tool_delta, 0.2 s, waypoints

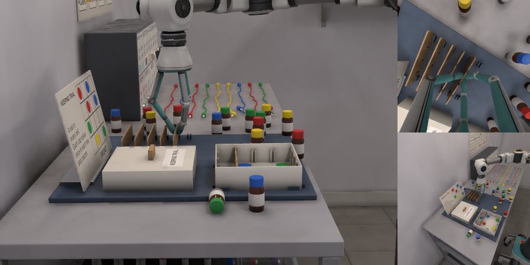R -61 354 1405, 1 100 0, 100 0 -3, 0, tips 0 -7 199, 4 3 199, -4 3 198. Base. Camera 403, -1 25 97, 100 2 0

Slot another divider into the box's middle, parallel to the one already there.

R494505474500500500518t500517494i480487490m520487490
